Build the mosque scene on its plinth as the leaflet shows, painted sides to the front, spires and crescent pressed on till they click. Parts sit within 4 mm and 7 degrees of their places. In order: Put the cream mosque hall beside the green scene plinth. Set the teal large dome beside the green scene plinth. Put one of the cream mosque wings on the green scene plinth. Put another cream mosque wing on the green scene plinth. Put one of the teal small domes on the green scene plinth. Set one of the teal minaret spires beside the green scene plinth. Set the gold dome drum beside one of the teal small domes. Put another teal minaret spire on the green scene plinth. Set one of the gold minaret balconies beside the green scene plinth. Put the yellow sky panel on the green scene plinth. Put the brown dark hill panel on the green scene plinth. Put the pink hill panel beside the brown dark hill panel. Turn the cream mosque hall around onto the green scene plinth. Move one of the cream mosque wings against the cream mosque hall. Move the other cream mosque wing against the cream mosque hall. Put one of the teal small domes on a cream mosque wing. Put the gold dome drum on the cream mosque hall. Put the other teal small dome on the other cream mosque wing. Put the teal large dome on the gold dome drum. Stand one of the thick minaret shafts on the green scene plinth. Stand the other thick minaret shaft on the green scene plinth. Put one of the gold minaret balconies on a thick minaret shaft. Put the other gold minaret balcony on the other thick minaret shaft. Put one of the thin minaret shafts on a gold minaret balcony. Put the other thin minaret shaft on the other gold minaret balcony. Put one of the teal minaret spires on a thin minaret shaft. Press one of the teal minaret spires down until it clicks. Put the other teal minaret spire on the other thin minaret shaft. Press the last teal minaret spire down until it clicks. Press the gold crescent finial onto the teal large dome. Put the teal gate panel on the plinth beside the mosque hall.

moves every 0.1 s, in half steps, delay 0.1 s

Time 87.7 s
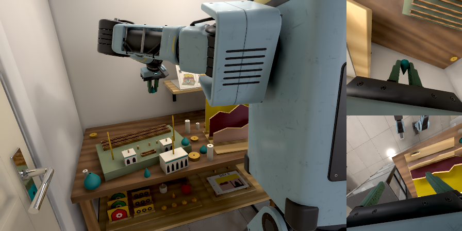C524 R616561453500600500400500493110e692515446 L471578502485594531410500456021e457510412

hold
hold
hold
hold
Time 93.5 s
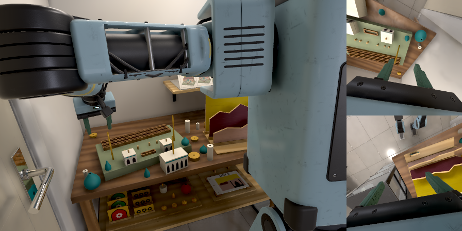C524 R616561453500600500400500493110e692515446 L434578406484594532410499456054e459507315

hold
hold
hold
hold
B502501495
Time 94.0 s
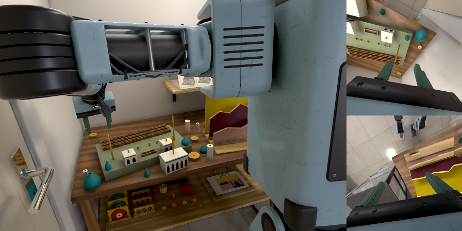C524 R616561453500600500400500493110e692515446 L434578406484594532410500456054e459508315

B507502481
B513503463
B518505449
B520505444
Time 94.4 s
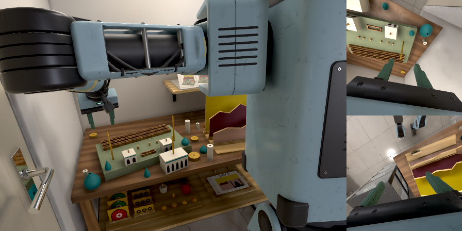C524 R621561454500600500400500501110e698515440 L436578421487593533407500463054e453508332

B518505449
B513504463
L500498496500500500500 B507502482
hold
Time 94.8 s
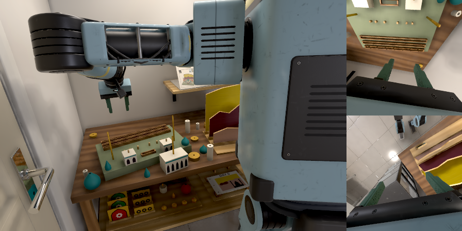C524 R631561457500600500401500514110e704515433 L443578448491594534403499476054e448508354

hold
hold
hold
hold
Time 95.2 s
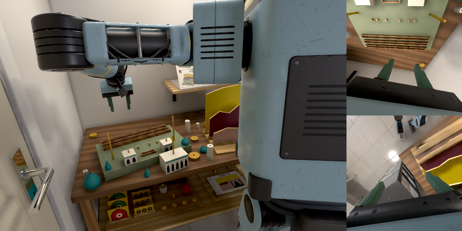C524 R631561456500600500401500514110e704515434 L443578448491594534403500476054e448507354

L479516516500488500500
L459534529500476500500
L444546539500470500500
L435552543500466500500e477520564
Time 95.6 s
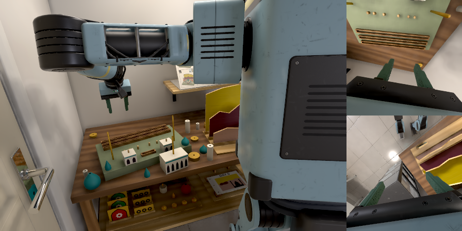C524 R631561456500600500401500514110e704515434 L437583452488594533406500465054e445509361

L434554546500464500500e479524568
L436552545500464500500e482522573
L435552543500464500500e485518575
L433552544501462502500e489518583
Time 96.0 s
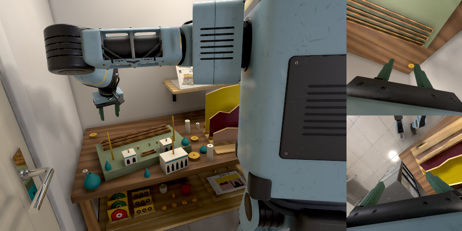C524 R631561456500600500401500514110e704515433 L423595462480594528419500442054e441514377

L434554546499462503500e494518587
L434554546498464501500
L434550546500464500500
L434552542501464502500
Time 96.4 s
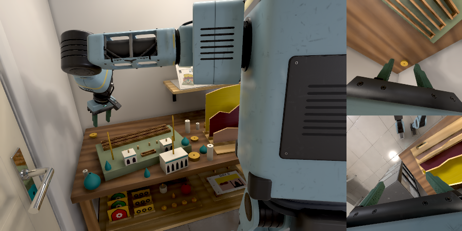C524 R631561456500600500401500514110e704515433 L408606472473594521438500422054e441518397

L436550543501464502500
L439548539500466500500
L448540534500472500500
L460530528501478502500
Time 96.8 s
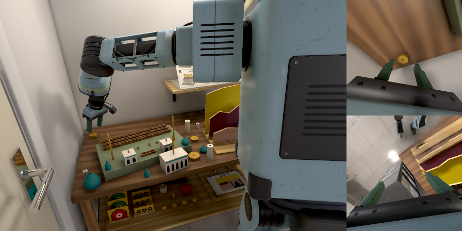C524 R631561456500600500401500514110e704515433 L397616480469594514458500409054e444523414

L479516516501488502500
L492506506
L498500501
hold
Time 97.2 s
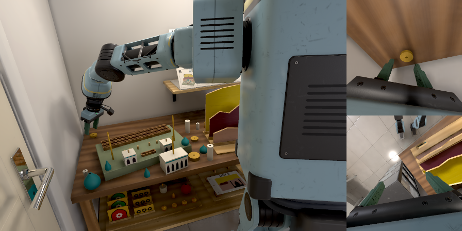C524 R631561456500600500401500514110e704515433 L391620483468594511467500406054e449529424

L502502499
L504512495500498500500
L509524491
L508528494
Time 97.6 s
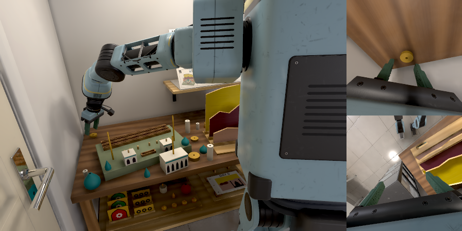C524 R631561456500600500401500514110e704515433 L392622483467594511468500405054e449529424

L503524496
L500516500
L501510502
hold
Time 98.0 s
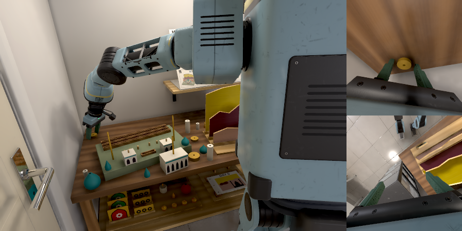C524 R631561456500600500401500514110e704515433 L393627482468594511468500405054e450532425

hold
L500500500500500500460
L500500500500500500460
L500500500500500500460
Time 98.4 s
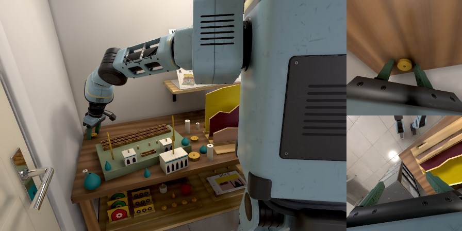C524 R631561456500600500401500514110e704515433 L393627482467594511468500405048e451532425

L500500500500500500465
hold
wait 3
L507476487500508500500
L516454474500514500500
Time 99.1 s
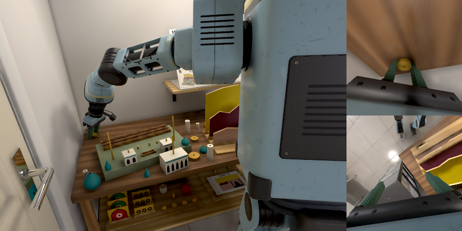C524 R631561456500600500401500514110e704515433 L393627482468594511467500406035e449530423

L525446453500520500500
L537452437500526500500
L544454429499528498500
L547452426499530498500e483470373
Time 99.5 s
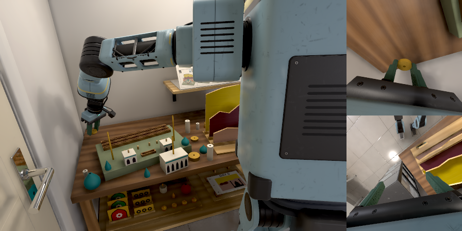C524 R631561456500600500401500514110e704515433 L399615471469594517452500412035e441519400

L546452424499530498500
L546452424502530499500
L540456434500526500500
L532466445499522498500
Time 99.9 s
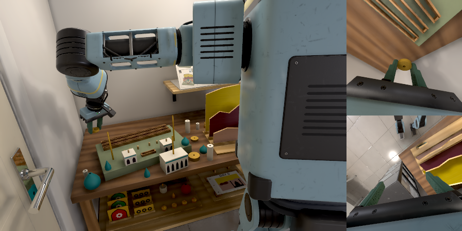C524 R631561456500600500401500514110e704515434 L409605455473593524434500425035e441513376

L519480467499514498500
L507494487
hold
hold
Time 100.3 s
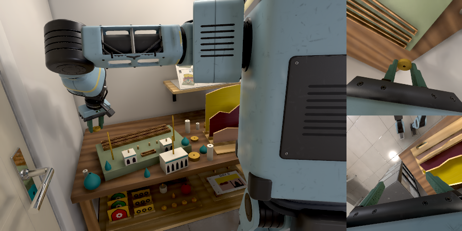C524 R631561456500600500401500514110e704515434 L412601450476594525428500431035e442511370

hold
hold
hold
L499500498
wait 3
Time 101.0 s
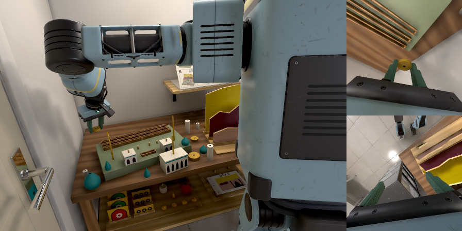C524 R631561456500600500401500514110e704515434 L412601449476594525428500431035e442511370

B500499502
B499495507
B499490514
B499484523
B499478531
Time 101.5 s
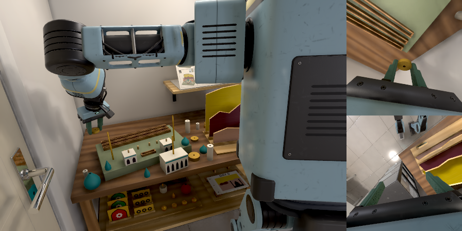C524 R630561457500600500401500512110e704515436 L412602445475594524430500429035e445511367

B499473538
B498469543
B498466547
B499465549
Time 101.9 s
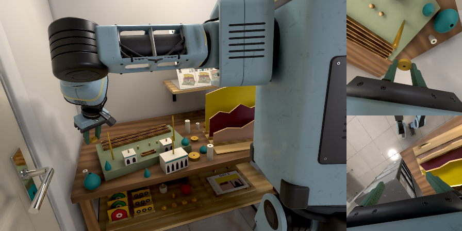C524 R633561460500600500400500499110e709515450 L418601420472594521439500421035e462511344

B499465550
B499466549
B499467547
B499470543
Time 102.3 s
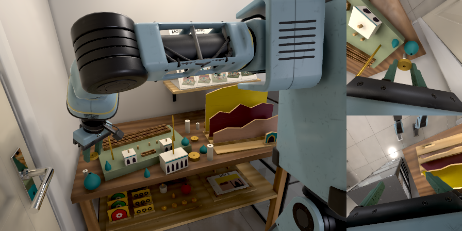C524 R635561464500600500401500484110e712515465 L428601393469594517452500412035e483511324

B498474537
B498479530
B499484523
B500490515
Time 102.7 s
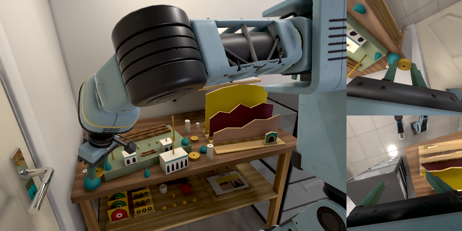C524 R637561466500600500403500475110e712515473 L437601375468594514460500408035e496511314

hold
hold
hold
hold
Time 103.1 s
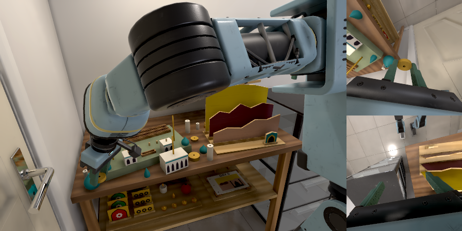C524 R636561467500600500404500472110e712515476 L440601371468594513463500407035e500511311

hold
hold
hold
hold
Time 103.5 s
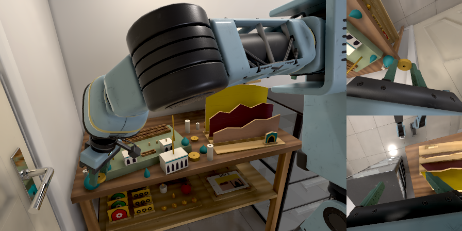C524 R636561467500600500404500472110e712515476 L440601371468594513463500407035e500511311

L511514521500508500500
L523526544500518500500
L531538563500526500500
L536544573500530500500
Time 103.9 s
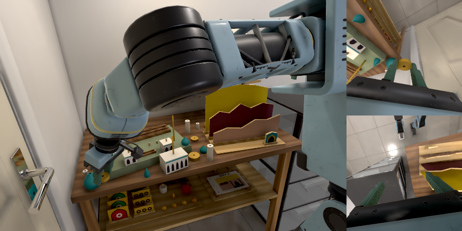C524 R636561467500600500404500472110e712515476 L442604376468594515457500410035e498511314

L539546579500532500500
L540548576500532500500
L537548571499530498500
L533546562500528500500
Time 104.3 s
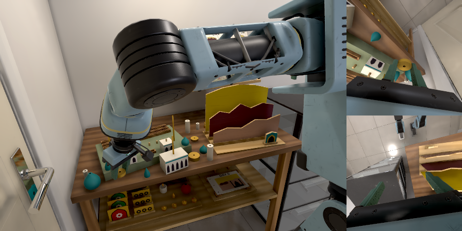C524 R636561467500600500404500472110e712515476 L451615394474594522435500424035e490515328

L523544544502522499500
L513538525502516499500
L506522511500508500500
hold
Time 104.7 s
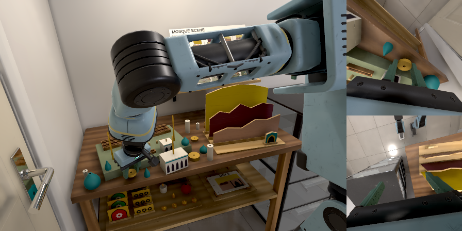C524 R636561467500600500404500472110e712515476 L456624403478594527424501435035e487518336

hold
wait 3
L498500501
hold
hold
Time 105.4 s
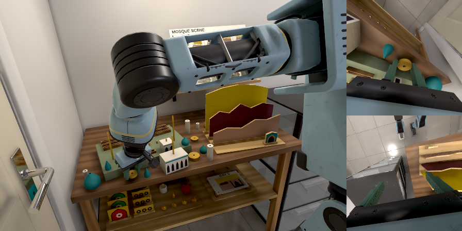C524 R636561467500600500404500472110e712515476 L456624403477594526424500435035e487518336

hold
L503506501
L506512499
L504512500
L503508501
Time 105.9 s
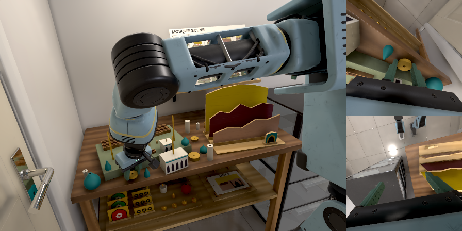C524 R636561467500600500404500472110e712515476 L456626402478594526424500434035e486519337

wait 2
L499500498500500500512
hold
L498500501
hold
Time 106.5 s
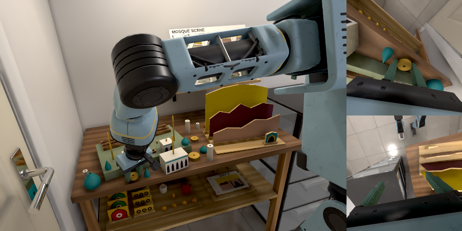C524 R636561467500600500404500472110e712515476 L456627402477594526424500435035e486519337

hold
hold
L500496500
L502472499
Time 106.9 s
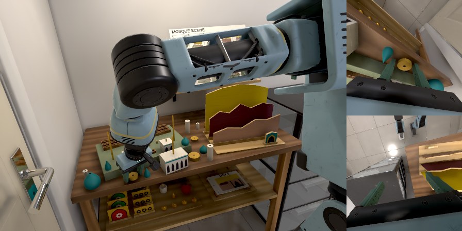C524 R636561467500600500404500472110e712515476 L456627403477594526424500435047e486519337

L506444503501498497500
L522426516500490496500e514490459
L541422526497484495500
L554422537496480493500
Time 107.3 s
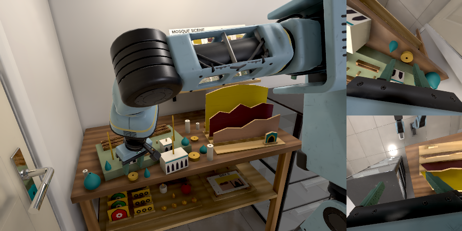C524 R636561467500600500404500472110e712515476 L459614405478594525428502431047e489516329

L559428539496480493500
L562432544498480492500
L565436547498480492500
L571442549496480493500
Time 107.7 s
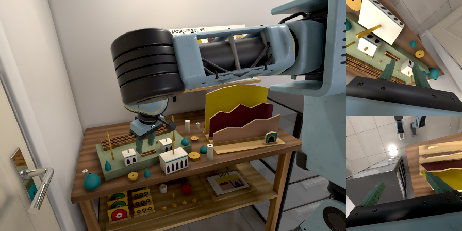C524 R636561467500600500404500472110e712515476 L472598413480596520439504421047e488516331

L574448551496480493500
L575454553499480494500
L578458554499480494500
L581464555496480493500
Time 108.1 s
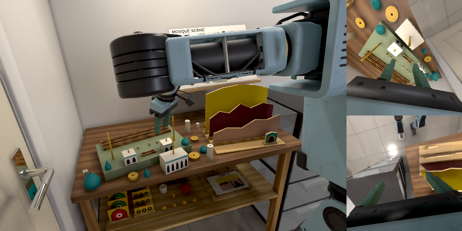C524 R636561467500600500404500472110e712515476 L489587424482597516452505412047e485517343

L582466556496482493500
L582468556498482492500
L582470556498480492500e496494595
L582472556498480492500
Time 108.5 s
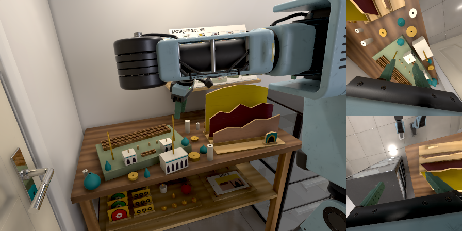C524 R636561467500600500404500472110e712515476 L506580436485598511466506406047e483517362

L582470556497480495500
L583470558496480493500
L583472558498480492500
L583474558499480494500
